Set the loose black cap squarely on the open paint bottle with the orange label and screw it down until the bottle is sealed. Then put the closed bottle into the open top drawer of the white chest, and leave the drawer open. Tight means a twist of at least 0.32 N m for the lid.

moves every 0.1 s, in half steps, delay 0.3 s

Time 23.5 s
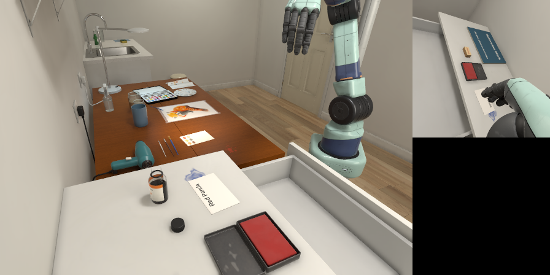C529 R564524410500600500461500408096t515488623i521606624m504606625r487607622l472604602e632505503

hold
Rm500498500
Ri498500500m500481499r500489501l500498501
Ri496500500m500456485r500458494l502476507
Ri495500500m502445462r502437467l506446496
Rm502458456r503449447l507439468
Ri498500500m502482469r502476456l505461455
Rl501489465
Rm500499494r500500496l500501483
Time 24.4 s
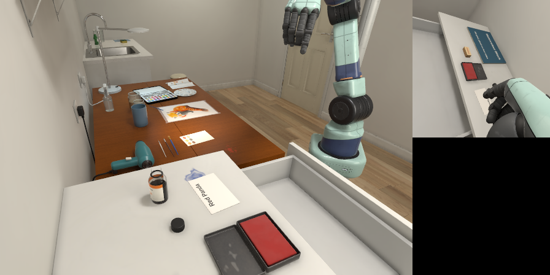C529 R564524410500600500461500408081t515488623i517606624m504562610r488563614l474577609e632505503

Rm500500495r500500498
Rr500501496l501500497
R497500500499502498500
R493500500498504497500r500500498
R487502500496508495500r500500499e490502500
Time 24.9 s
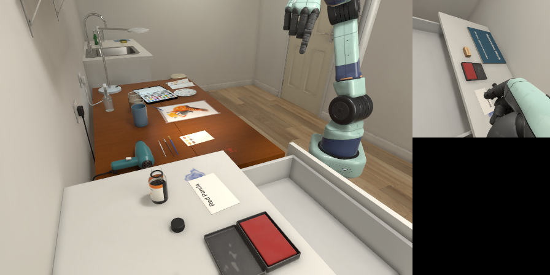C529 R564524410500600500461500408072t515488623i516605624m506544575r490539569l478539561e632505503

R481502502497512492500e484504502
R476504501496516491500e477504502
R468504501496520488500e474504499
R463508500494524485500e472506499
R457510500492528483500e468506497
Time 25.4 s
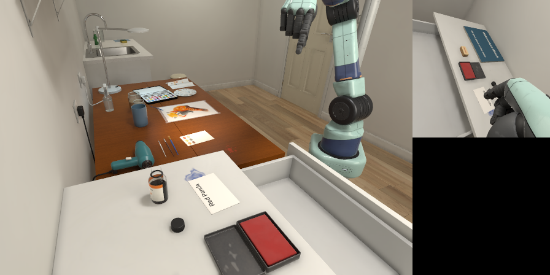C529 R562524410502600499458500409072t515488623i516605624m506544574r490540566l479539560e631505503

R450514497491530482500e462508496
R445518494493534480500e460508493
R440524490493536478500e453510488
R436530488494540475500e451510484
R431538484494542475500e447512480
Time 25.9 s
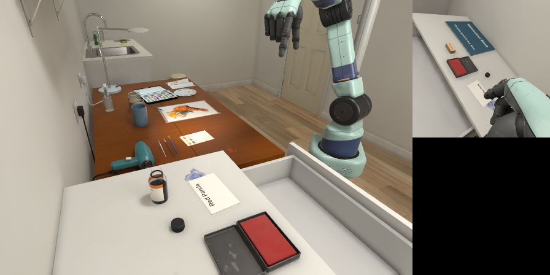C529 R554526410514599492441502420072t515488623i516605624m506544574r490540566l479539560e625506503

R427544479495546474500e448512474
R424550475495548474500e446512468
R423556470498550474500e446512461
R424564465499550476500
R423570460502552476500
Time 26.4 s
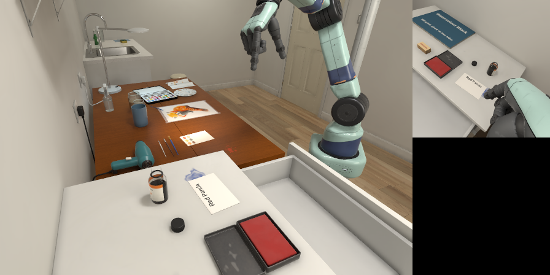C529 R540533406528594481420512441072t515488623i516605624m506544574r490540566l479539560e614509499

R425576456503554478500
R427580452504556479500
R432584449507556482500e457516425
R435584446508556487500e461516417
R440582443510556490500e469514411
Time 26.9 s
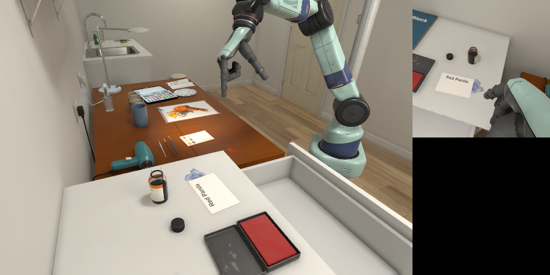C529 R524547398536588469408528474072t515488623i516605624m506544574r490540566l479539560e601512489

R444580442511554494500e472518409
R450576440512554499500e479518406
R456572441511552504500e487518405
R462564439510550510500e494518405
R465554439510548513500e501518404
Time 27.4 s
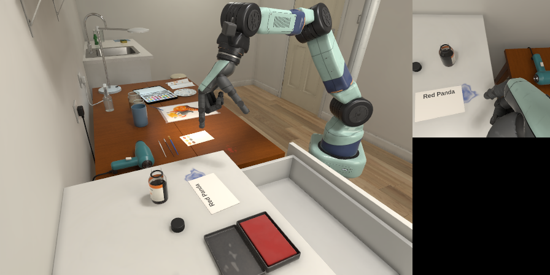C529 R511564386530587461408537514072t515488623i516606624m506544574r490540566l479539560e592516472

R472544439509544516500e507518405
R477534440507542520500e513518408
R483526440505538524500e519516411
R487516440505534526500e525516416
R493508440502530526500e527516420
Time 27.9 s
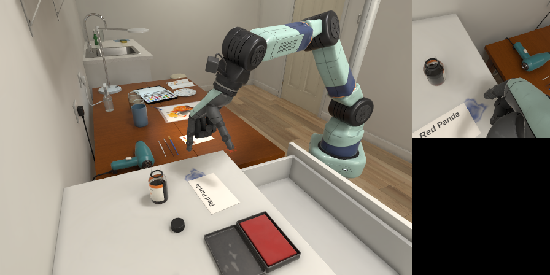C529 R502576373509591460417529548072t515488623i516606624m506544574r490540566l479539560e590520452

R497498442500526527500e529516426
R501494444500524527500e531514432
R503488448498520527500e532514439
R507486450496518525500e532512446
R506484455495514524500e530512453
